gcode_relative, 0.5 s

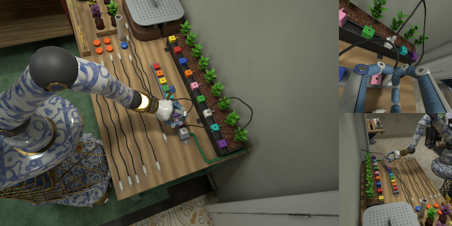R 642 -120 119, 81 -34 -47, -28 -94 20, 1, tips 0 -13 132, 2 2 133, -8 5 132. Base. Camera 379 -404 929, 23 36 -90, 93 -35 9

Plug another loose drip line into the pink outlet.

G91 G1 X12.9 Y-2.8 Z-12.3 A5.8 B-7.1 C-3.1 S14.1
M100 (thumb) 0.0 -1.0 1.8
M100 (index) 1.0 1.0 2.8
M100 (middle) -1.7 0.7 3.0
